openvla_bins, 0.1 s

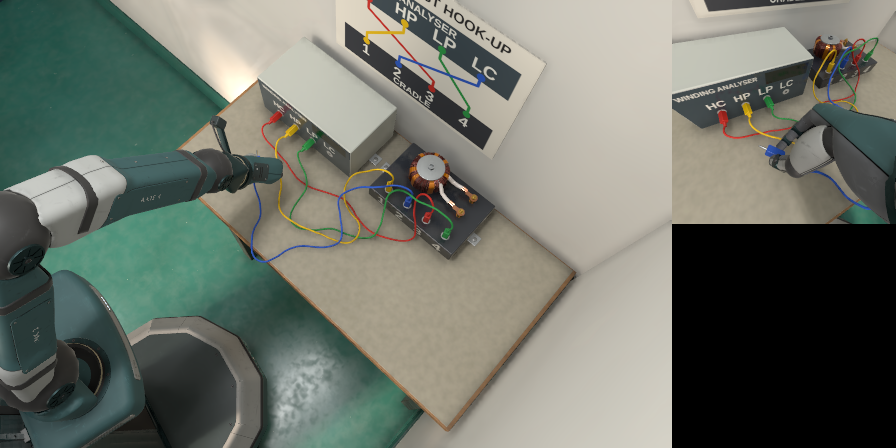R -167 -126 1117, -30 -17 94, 94 12 33, 2, tips 16 35 124, 16 59 125, 7 45 66. Camera 1087, -2 -35 -94

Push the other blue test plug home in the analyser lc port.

137 127 128 128 126 142 0 129 130 128 128 127 128 128 128 127
